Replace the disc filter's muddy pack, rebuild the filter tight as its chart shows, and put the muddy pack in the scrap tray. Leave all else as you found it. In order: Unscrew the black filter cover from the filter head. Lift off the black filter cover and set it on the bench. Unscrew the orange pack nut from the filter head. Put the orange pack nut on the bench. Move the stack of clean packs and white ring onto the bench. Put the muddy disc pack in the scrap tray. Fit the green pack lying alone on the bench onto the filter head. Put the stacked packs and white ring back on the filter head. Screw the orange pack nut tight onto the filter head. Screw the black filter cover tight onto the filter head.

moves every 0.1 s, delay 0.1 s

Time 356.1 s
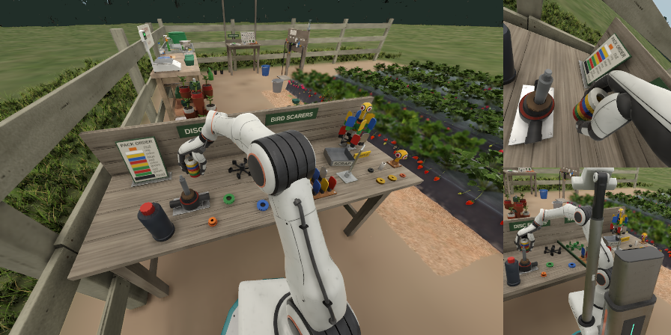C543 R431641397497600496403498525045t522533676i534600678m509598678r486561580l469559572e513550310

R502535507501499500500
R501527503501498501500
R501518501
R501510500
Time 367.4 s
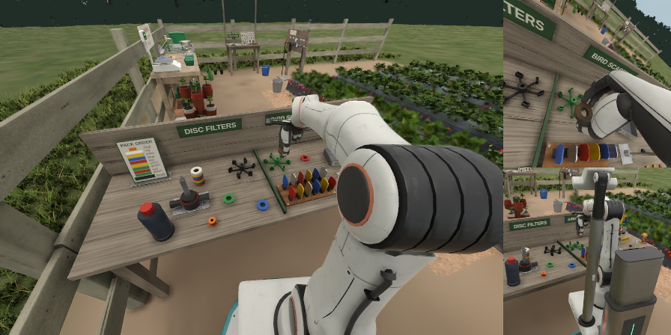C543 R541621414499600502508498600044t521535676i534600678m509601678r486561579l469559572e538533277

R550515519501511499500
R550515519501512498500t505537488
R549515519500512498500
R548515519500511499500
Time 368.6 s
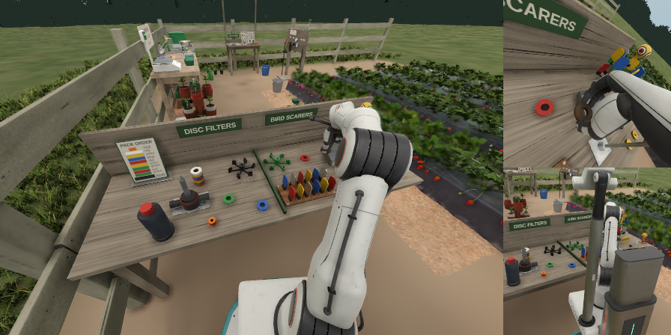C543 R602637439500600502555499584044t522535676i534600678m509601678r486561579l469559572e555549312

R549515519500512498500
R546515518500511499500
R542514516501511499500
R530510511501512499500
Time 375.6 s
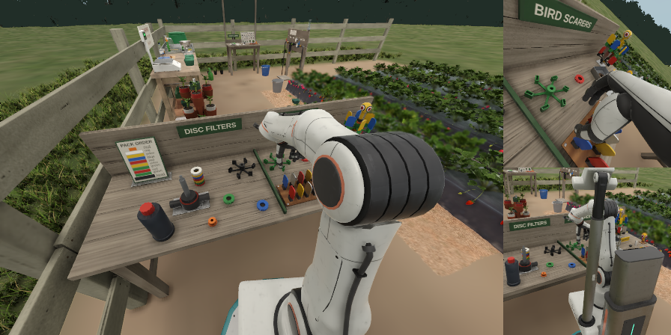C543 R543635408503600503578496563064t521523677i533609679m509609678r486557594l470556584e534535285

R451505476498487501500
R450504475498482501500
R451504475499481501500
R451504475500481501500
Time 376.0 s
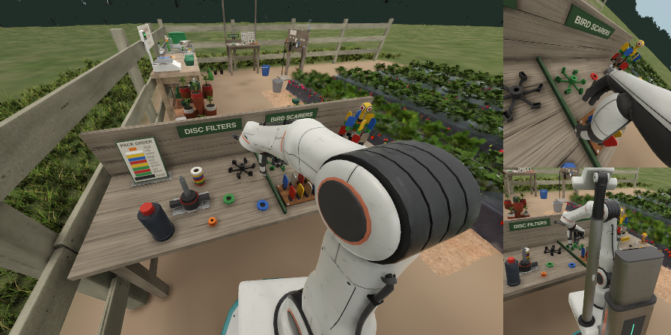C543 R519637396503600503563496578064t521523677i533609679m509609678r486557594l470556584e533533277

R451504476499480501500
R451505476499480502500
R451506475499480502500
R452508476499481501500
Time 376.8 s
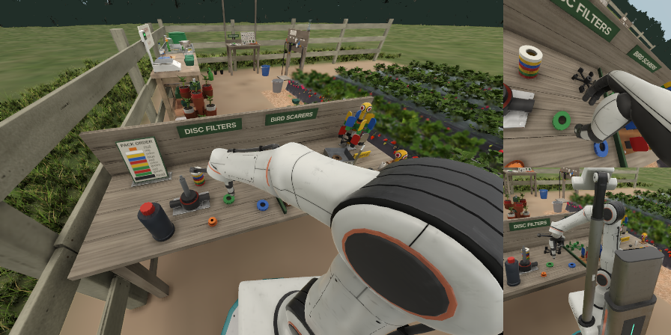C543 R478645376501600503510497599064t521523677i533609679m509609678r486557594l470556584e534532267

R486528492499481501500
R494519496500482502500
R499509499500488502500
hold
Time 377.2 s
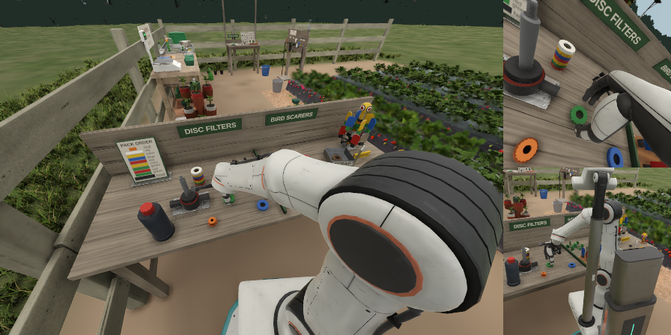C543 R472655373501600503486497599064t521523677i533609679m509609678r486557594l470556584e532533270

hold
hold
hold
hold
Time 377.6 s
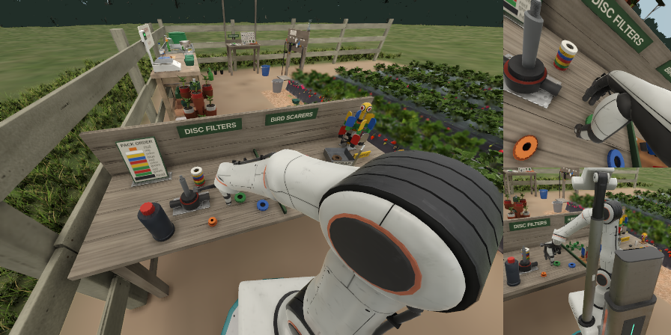C543 R472656373500600502482498598064t521523677i533609679m509609678r486557594l470556584e532533270

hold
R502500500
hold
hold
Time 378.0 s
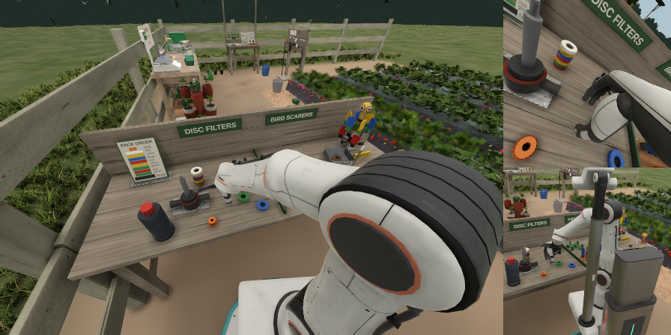C543 R473656373500600502482498598064t521523677i533609679m509609678r486557594l470556584e532533270

hold
R506499500500501500500
R513499501
R524499502500503500500
R533500503500505500500
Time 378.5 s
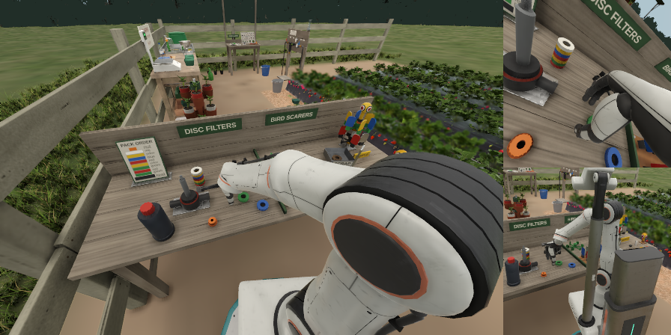C543 R476656373500600502483498599064t521523677i533609679m509609678r486557594l470556584e533532269

R535500502500506500500
R530499502500506500500
R521499502500506500500
R512499502501506499500
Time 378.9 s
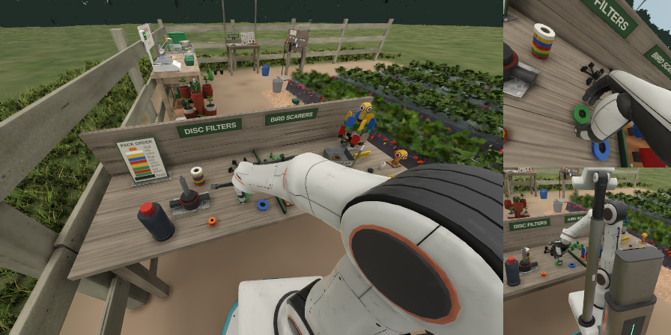C543 R490656375499600502492498600064t521523677i533609679m509609678r486557594l470556584e536532266

R505499500
R502500499500501499500
hold
hold
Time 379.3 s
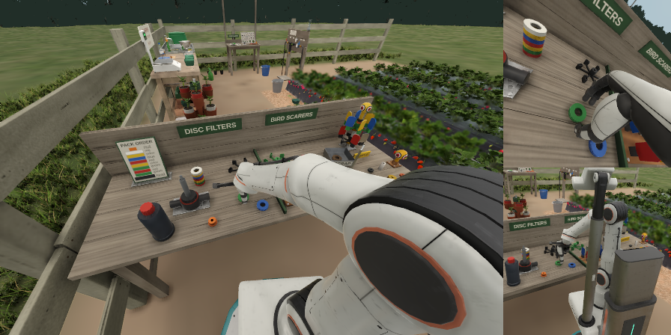C543 R492656375500600503496497600064t521523677i533609679m509609678r486557594l470556584e536532265

R500499500
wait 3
R497505501t500505500i500494500m500495500
R494511503
R495515503t500505500i500493500m500495500
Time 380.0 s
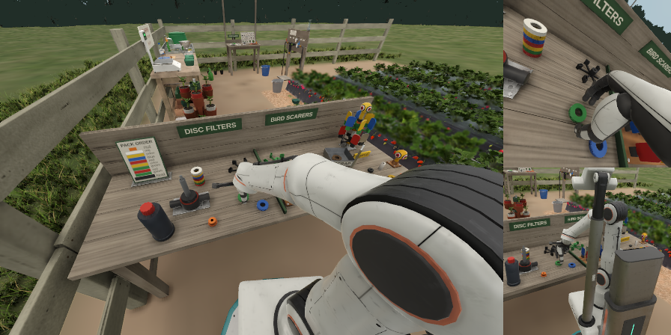C543 R491657375500600503496497600062t521524677i533608679m509608678r486557594l470556584e535532266

R499514501t500504500i500493500m500495500
R501508499t500504500i500493500m500495500
Rt500504500i500493500m500495500
Rt500499500i500498499m500499500
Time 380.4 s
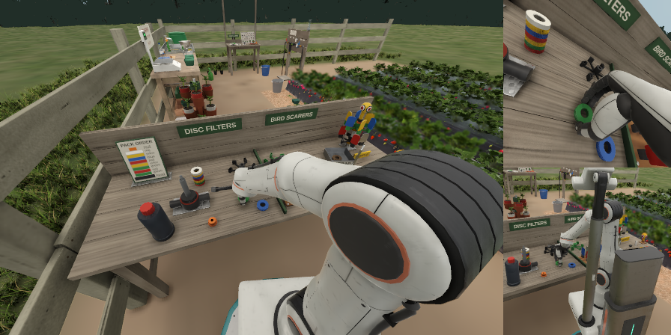C543 R490663376500600502496498600049t521529677i533599679m509601678r486557594l470556584e533533271

Rt501507499i500495499m500497499r500501499l500500499
Rt501514498i499493498m500494498r500500496l500500496
Rt502520496i499490498m500492497l501500496
Rr500500496l501501496
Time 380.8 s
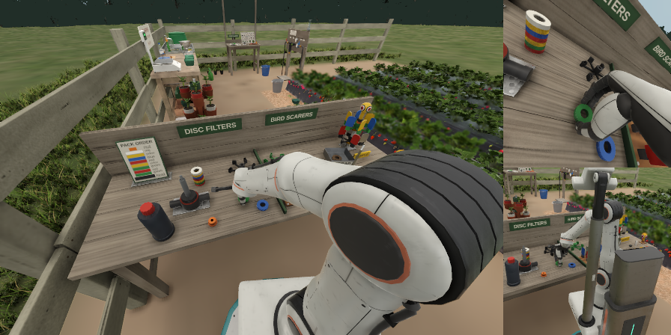C543 R490663376500600502496498600046t521530677i534597678m509599678r486557591l470556582e533533271

R501500500t501520496i499489497m500491497r500500496l501501496
R501499500r500500496
R501493500500497500500r500501496l500501497
R499485500500493500500r500501496l500501497
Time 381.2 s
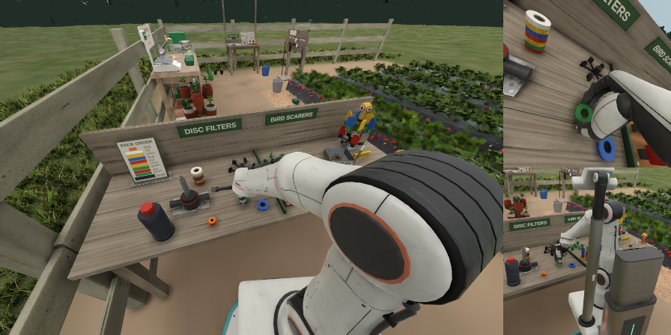C543 R490662376500600502496498600045t521531676i534596678m509599678r486557586l470557577e533533271

R495475499501491501500
R492471498500490500500t502520496r499501496l500501497
R490468498500488500500
R483466498500487500500
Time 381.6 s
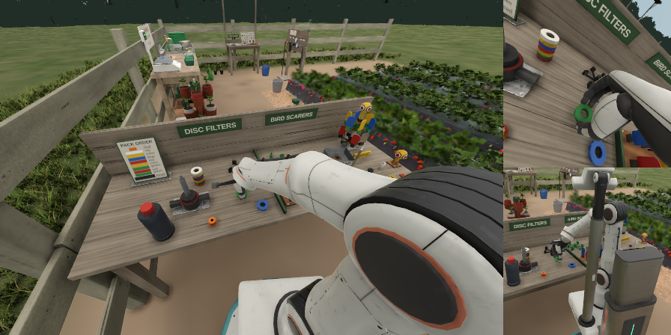C543 R487654376500600503484497599045t521531676i534596678m509599678r486558583l470558574e536532265

R476464496500486500500r500502498l500501499
R469464495499485500500
R465465495499484501500
R461467495499484501500t503520496r499502499
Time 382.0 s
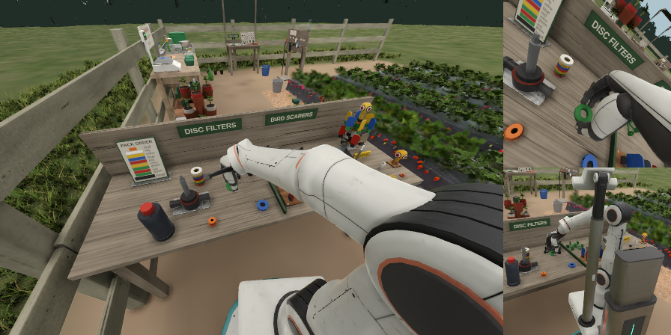C543 R475637374500600503460497592045t521531676i534596678m509599678r486560580l469560573e539532260

R460469494499484501500
R459471494499484501500
R458471494499483501500
R458472494499484501500
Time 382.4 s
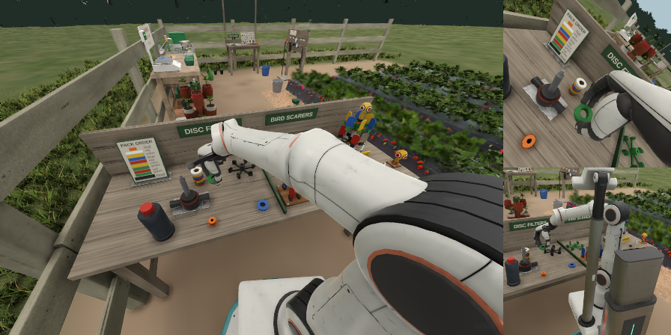C543 R460625372499600503442498581045t522531677i534596678m509599677r485561579l469560572e537532263

R457472494500484501500
R457475493500484501500
R458479493499484502500
R464488495499484502500
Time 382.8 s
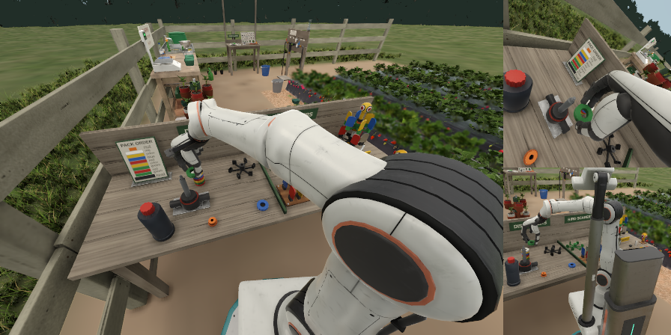C543 R439612369499600502422498562045t522531677i534596678m509599677r485561579l469560572e533532269

R471496496499483501500
R482504497499483501500
R493508499499485502500
R499506500500491502500
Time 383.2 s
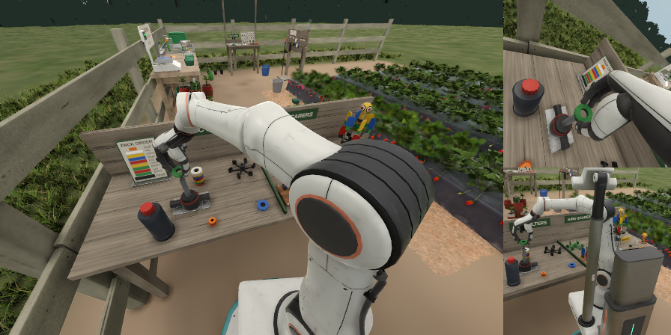C543 R428611368499600501409498541045t522531677i534596678m509599677r485561579l469560572e526534277

hold
hold
hold
hold
hold
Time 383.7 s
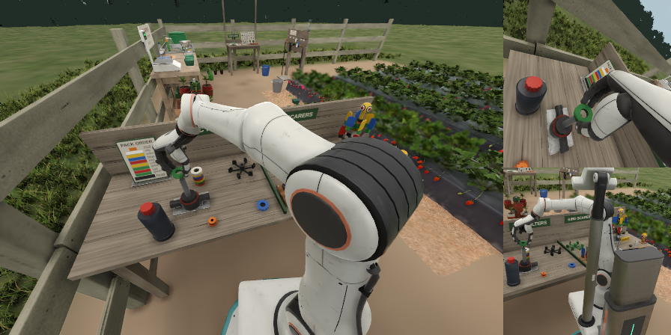C543 R428613368497600501407497536045t522531677i534596678m509599677r485561579l469560572e525534278

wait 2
R502499499
hold
R501499499
hold
R501500499
R501505499
R501510499
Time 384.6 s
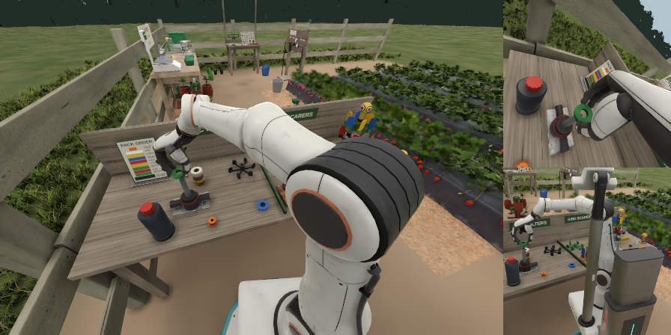C543 R428613368497600501407497536045t522531677i534596678m509599677r485561579l469560572e525534278

R501515500
R501517500
R501518500
R501519500500500500500
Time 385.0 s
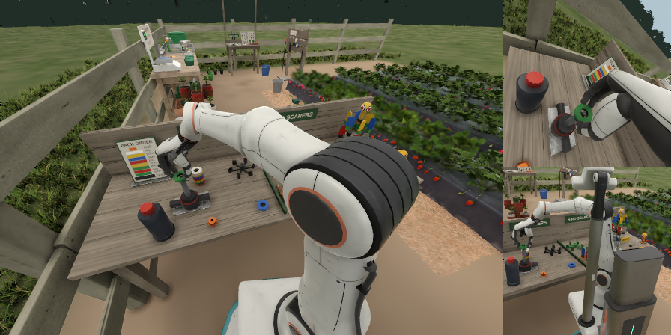C543 R428618368497600501407497536045t522531677i534596678m509599677r485561579l469560572e525535279

R501523499
R501528499
R501532499
R501534499
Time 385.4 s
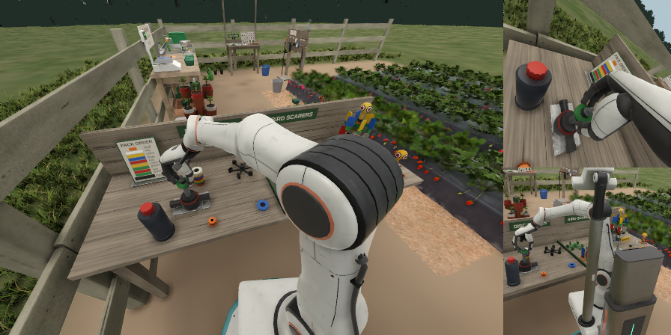C543 R428630368498600501407497536045t522531677i534596678m509599677r485561579l469560572e523535281

R502532499
R502527499
R501520499
R501512499
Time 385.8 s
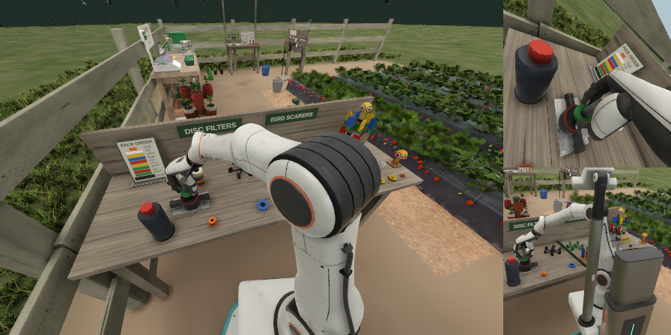C543 R428644368498600501407498536045t522531677i534596678m509599677r485561579l469560572e520537285

R501504499
hold
hold
hold
hold
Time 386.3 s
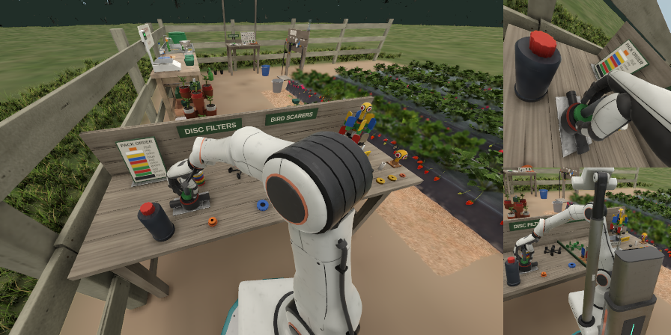C543 R428647368498600501407497536045t522531676i534596678m509599677r485561579l469560572e519537286

Rt501511498i499494499m500495499
Rt500501500i500499500m500499500
R501499499t500499500i500501500m500501500
R501498499t500498500i500501500m500501500
Rt500498500i500502500m500502500
R501496500500499500500t500498500i500502500m500502500
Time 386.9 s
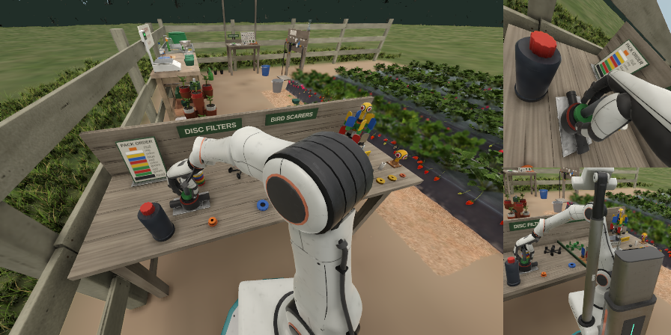C543 R428647368498600501407497536049t521529677i535598678m509601678r485561579l469560572e519537286

R501489500t500493500i500511500m500508500r500499502l500499502
R501480501499499500500i499511500m500509500r500497509l501497507
R502467505499498501500t500496500m500507500r500498506l501498505
R503459511499497501500m500502500r501496506l501498507
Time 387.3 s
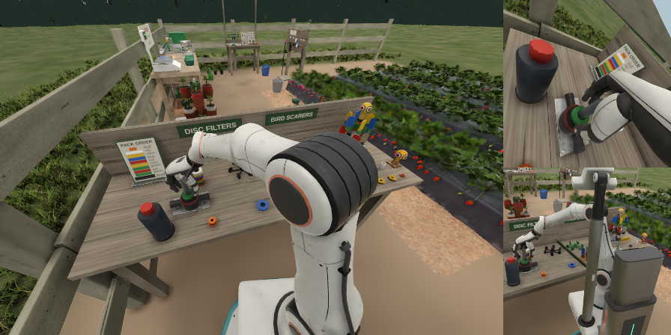C543 R428641368498600500406498535065t521522677i534609678m509609678r486559585l469557577e520537285

R504465523499496500500r501497505l500500504
R505481534499496500500l500500502
R506500544499497500500r500500503l501500502
R506511549499497500500r499501502l501500502
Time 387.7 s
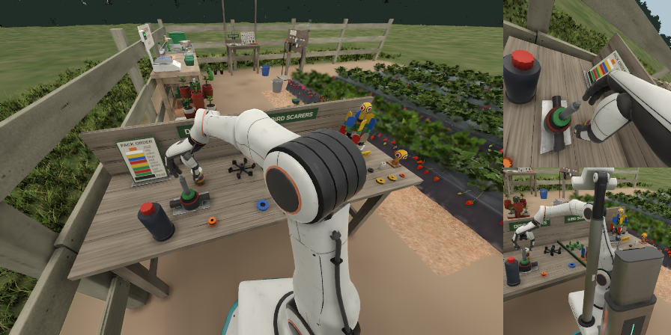C543 R429629380497600499404497529066t521522677i534610678m509610678r487555591l469557581e520538290

R506517548499496500500
R506516542500496501500r500501502l500499502
R505511530500497501500
R504506517500498501500r500501501
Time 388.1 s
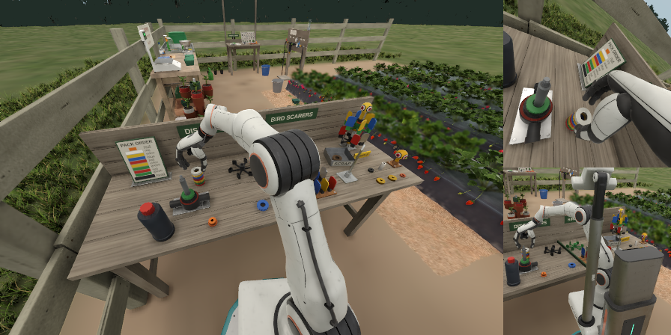C543 R431635397497600497403498524066t521522677i534610678m509610678r486556593l470557584e514548307

R502502506
R501500500501499500500
hold
hold
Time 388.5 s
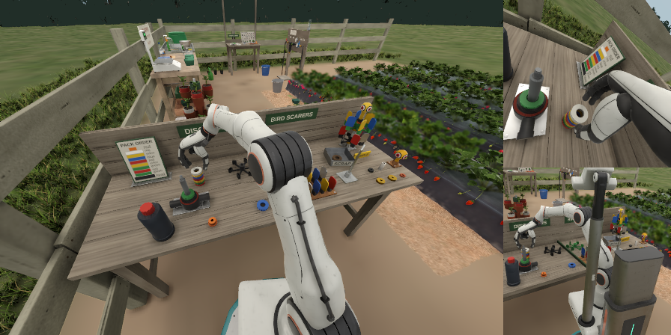C543 R432637402497600496402498521066t521522677i534610678m509610678r486557594l469556584e513551311

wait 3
R500497500
hold
R500498499
hold
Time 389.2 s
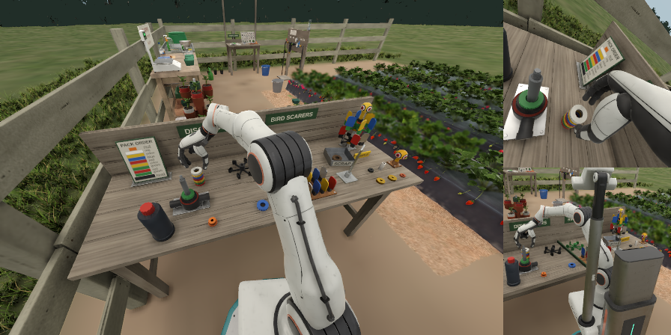C543 R432637402497600497402498522066t521522677i534610678m509610678r486557594l469556584e513551311

R501499499
R501500499
R502507498
R502517497
R501530498
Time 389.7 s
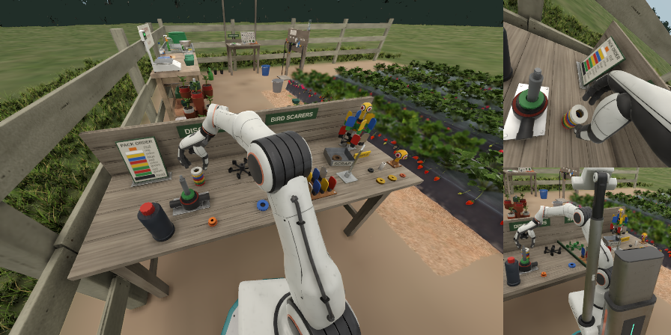C543 R432638402497600497402498522066t521522677i534610678m509610678r486557594l469556584e513552311

R501539499
R501543499
R501539499
R501528499
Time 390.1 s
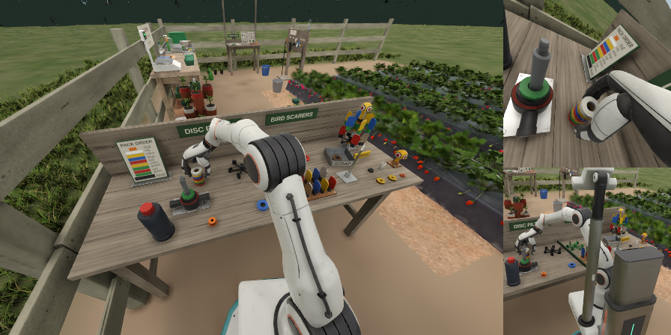C543 R432654401497600496402498521066t521522677i534610678m509610678r486557594l469556584e511555315

R501516500
R501506499
R501501499
hold
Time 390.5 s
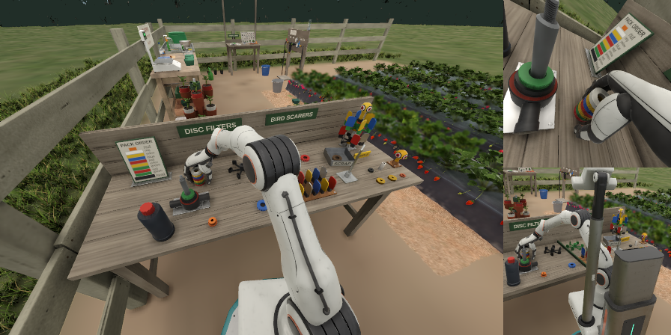C543 R432663401497600496402498522066t521522677i534610678m509610678r486557594l469556584e510557317

Rt500501500
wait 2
Rt500505500i500494500m500495500
hold
Rt500505500i500494500m500495500
Rt500504500i500494500m500495500
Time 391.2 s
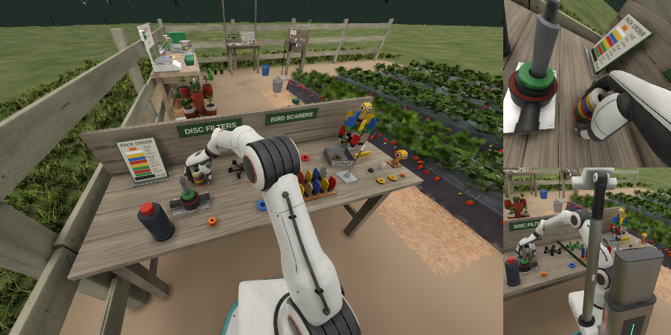C543 R432663401497600497402498522059t521525677i534606678m509606678r486557594l469556584e510557317

Rt500504500i500494500m500495500
Rt500504500i500494500m500495500
Rt500504500i500493500m500495500
Rt499500500i500498500m500494500
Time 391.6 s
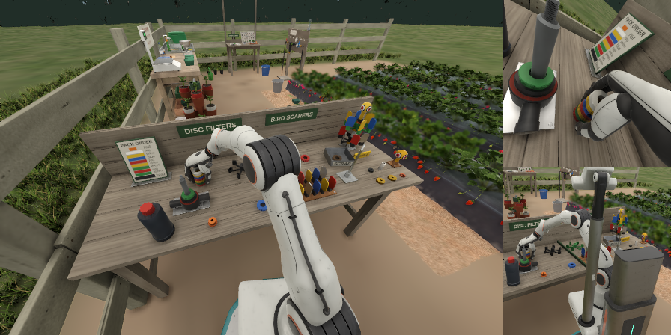C543 R432663401497600497402498522049t522529677i534599679m509600678r486557594l469556584e510557317

Rt500506499i500496499m500498499
Rt501518496i499492497m500494497r500501497l501500497
Rt502529493i498487496m499489495r500500496l501501496
Rt503531492i498485496m499487495r500500496
Ri498484496m499486495r500500496l501501496
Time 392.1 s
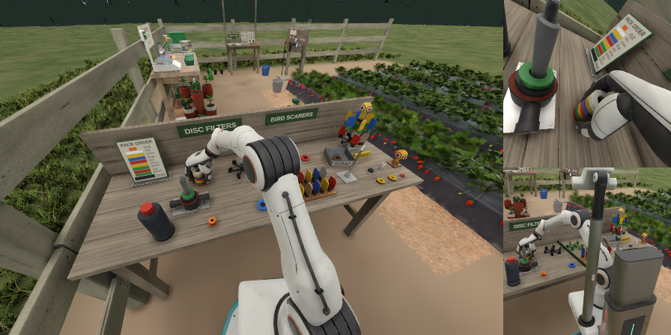C543 R432663401497600497402498522045t521531676i534597678m509598677r486557590l470556581e510557317

Rt503530493m500486496r500500496
Rr500501496l501501497
Rr500501496l500501497
hold
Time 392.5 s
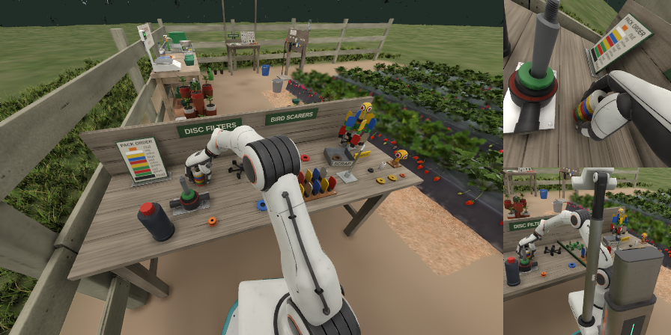C543 R432663401497600497402498522045t521531676i534597678m509598678r486558586l470557577e510557317

R501496499r499501496l500501497
R501491499
R501480499500501501500r499501497l500501497
R501469500500502500500
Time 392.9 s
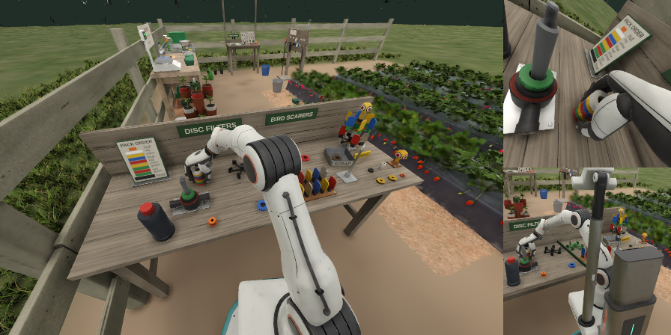C543 R432661401497600497402498522045t521531676i534597678m509598678r486559582l469559574e510556316

R501460499500502500500r500502498
R500457499500502500500
R501456499500502500500
R501457498500502500500
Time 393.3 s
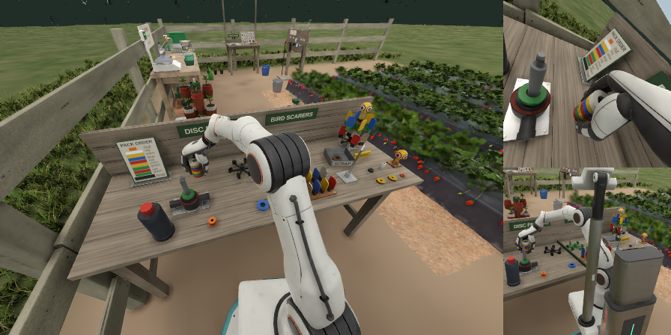C543 R432644402496600497403497525045t521531676i534597678m509598678r486560580l469559572e513552312

R501458496500502500500
R500459492500502500500
R499459486500502500500
R499463478500502500500
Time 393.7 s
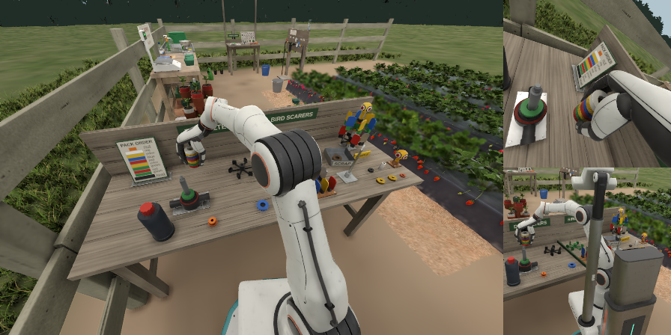C543 R432629400496600497404497528045t521531676i534597678m509598678r486560580l469559572e515548307

R499469471500502500500
R498476466500502500500
R497482462
R497488461499502499500
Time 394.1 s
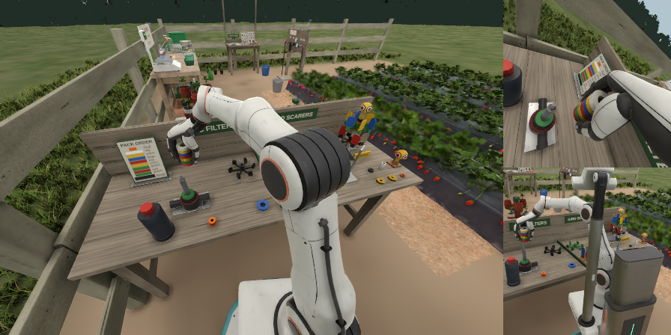C543 R430614387496600498405497531045t521531676i534597678m509598678r486560580l469559572e518541295

R498491463
R498494466500502500500
R499498475500502500500
R500501484499502500500
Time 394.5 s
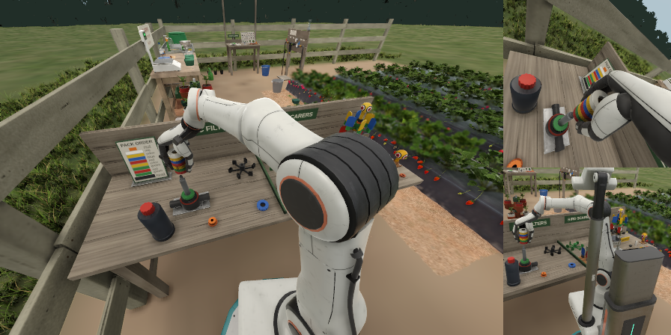C543 R429612372496600498406497534045t521531676i534597678m509598678r486560580l469559572e523536283

R501502493
hold
R500499498
hold
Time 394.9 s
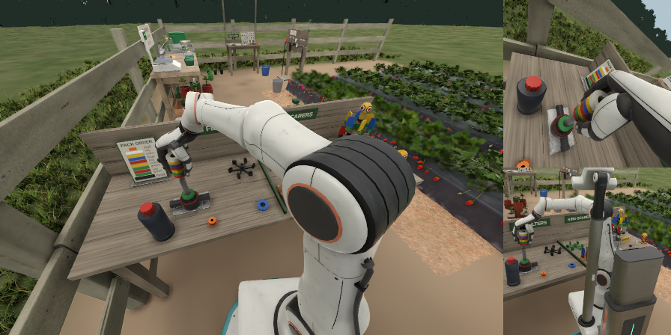C543 R429613369496600498407497536045t521531676i534597678m509598678r486560580l469559572e525535280

R501499499
hold
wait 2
R501504500
R500510500
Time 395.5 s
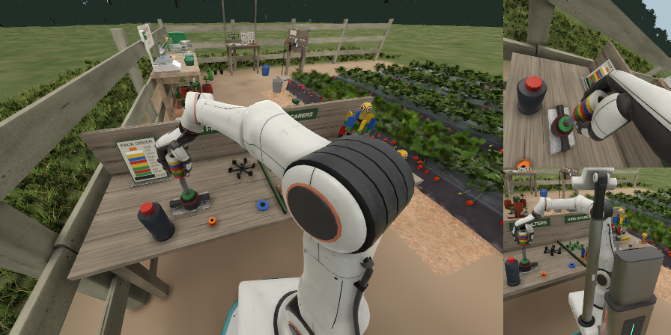C543 R429613369496600497407498536045t521531676i534597678m509598678r486560580l469559572e525535280

R500515500
R500516500
R501517499
R501516500
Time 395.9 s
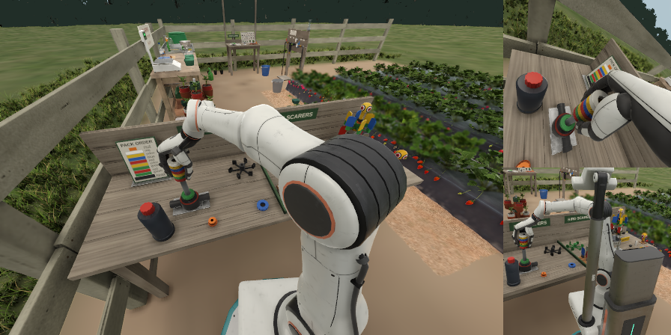C543 R428619369496600497407498536045t521531676i534597678m509598678r486560580l469559572e524535281

R500517500
R501519500
R501520500
R502520500
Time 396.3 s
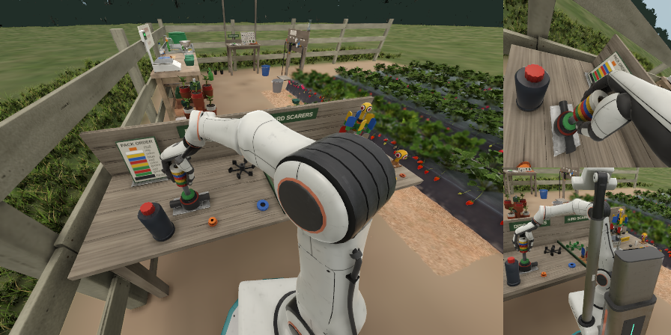C543 R428627369496600497407498536045t522531676i534597678m509598678r486560580l469559572e523536283

R501520500
R501520500
R501519500
R502517500
